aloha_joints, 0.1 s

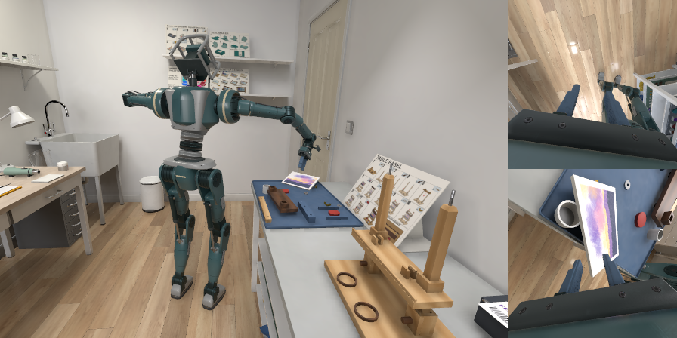R joints 80 63 -121 48 -68 89 85, 337 -578 90, -50 13 -86, -83 22 51, 38. L joints 103 82 -94 128 98 -96 46, 329 333 297, -1 0 -100, 0 -100 0, 46. Torso joints 482. Base. Camera -1230 -804 514, 91 32 -28, 34 -94 3
[1.804, 1.438, -1.641, 2.233, 1.703, -1.684, 0.797, 0.42, 1.393, 1.091, -2.104, 0.838, -1.184, 1.553, 1.484, 0.35, 0.482, 0.000, 0.000, 0.000]

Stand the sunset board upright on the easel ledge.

[1.804, 1.439, -1.641, 2.233, 1.702, -1.684, 0.796, 0.42, 1.338, 1.065, -2.089, 0.709, -1.128, 1.581, 1.433, 0.35, 0.483, 0.000, 0.000, 0.000]
